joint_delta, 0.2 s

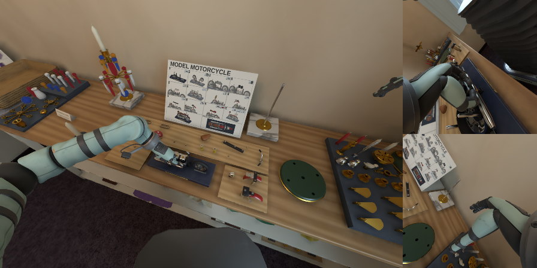R joints -18 90 56 114 124 -101 52, 377 -456 1149, 0 0 -100, 100 0 0, 81, tips 13 -10 103, 18 89 104, 3 90 105. L joints 52 52 -55 103 118 -76 -43, 413 110 841, 7 -4 -100, 38 93 -1, 7, tips 14 -25 90, 15 -51 92, 5 -37 53. Torso joints 244. Base. Head -2 44. Camera 139 -4 1363, 62 -2 -78, -3 -100 0

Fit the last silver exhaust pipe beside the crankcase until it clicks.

L499502501500501500498493t500497498i501505497m500500500 B500500500 E500500
